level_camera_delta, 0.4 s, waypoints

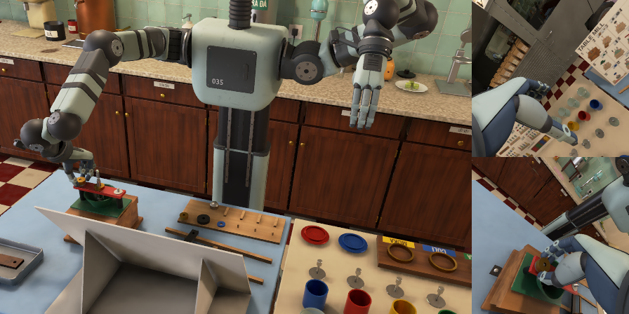R -372 615 899, 0 100 2, 52 -1 85, 20, tips 7 22 105, 22 54 106, 6 55 106, -8 36 47. L 261 331 762, 0 100 0, 25 0 97, 81, tips 13 10 103, 18 -89 104, 3 -89 105, -11 -90 102. Base. Camera 776, 3 51 86, 100 -6 0

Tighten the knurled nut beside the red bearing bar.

R500500500500500500516t503493500i498513499m500508500r500499504 L500500500500500500500 B500500500
